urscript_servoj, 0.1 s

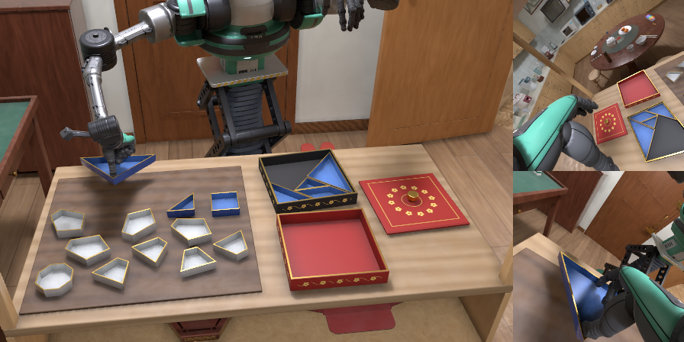R joints 79 73 -86 71 100 -115 -162, 353 -514 90, -3 1 -100, -95 32 3, 39, tips 18 7 125, 21 88 127, 5 34 94, -10 40 66, -21 39 59. L joints 110 31 -57 99 74 -113 60, 460 86 474, 0 0 -100, -100 0 0, 96, tips 15 12 123, 21 -106 124, 4 -106 125, -13 -107 122, -28 -104 102. Torso joints 280. Base. Camera 1646 -592 965, -76 29 -59, 36 93 0
servoj([1.3741, 1.2797, -1.4943, 1.2432, 1.7499, -2.0076, -2.8329]) # right
rq_move(151) # right
set_thumb([0.018, 0.007, 0.125]) # right
set_index([0.021, 0.088, 0.127]) # right
set_middle([0.005, 0.034, 0.094]) # right
set_ring([-0.010, 0.040, 0.066]) # right
set_little([-0.021, 0.039, 0.059]) # right
servoj([1.9268, 0.5421, -1.0007, 1.7354, 1.2886, -1.9720, 1.0412]) # left
rq_move(0) # left
set_thumb([0.015, 0.012, 0.123]) # left
set_index([0.021, -0.106, 0.124]) # left
set_middle([0.004, -0.106, 0.125]) # left
set_ring([-0.013, -0.107, 0.122]) # left
set_little([-0.028, -0.104, 0.102]) # left
set_torso([0.280])
set_base([0.000, 0.000, 0.0000])

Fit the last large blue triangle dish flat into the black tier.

servoj([1.3731, 1.2775, -1.4902, 1.2539, 1.7550, -2.0087, -2.8179]) # right
rq_move(78) # right
set_thumb([0.017, -0.011, 0.122]) # right
set_index([0.021, 0.106, 0.123]) # right
set_little([-0.021, 0.039, 0.060]) # right
servoj([1.9271, 0.5433, -0.9998, 1.7364, 1.2893, -1.9725, 1.0412]) # left
set_base([0.000, 0.000, 0.0002])
